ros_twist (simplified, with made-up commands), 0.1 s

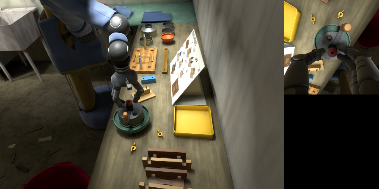R 267 -962 172, 1 -1 -100, -100 -9 -1, 36, tips 0 -30 177, 15 28 178, -15 28 178. Base. Camera 257 -1622 796, 8 74 -67, 98 -19 -9

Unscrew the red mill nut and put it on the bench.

twist: {linear: {x: -0.004, y: -0.008, z: -0.001}, angular: {x: 0.08, y: 0.00, z: -1.84}}
gripper: {position: 0.036}
thumb: {thumb_x: 0.000, thumb_y: 0.000, thumb_z: 0.000}
index: {index_x: 0.000, index_y: 0.000, index_z: 0.000}
middle: {middle_x: 0.000, middle_y: 0.000, middle_z: 0.000}
cmd_vel: {linear: {x: 0.000, y: 0.000}, angular: {z: 0.00}}
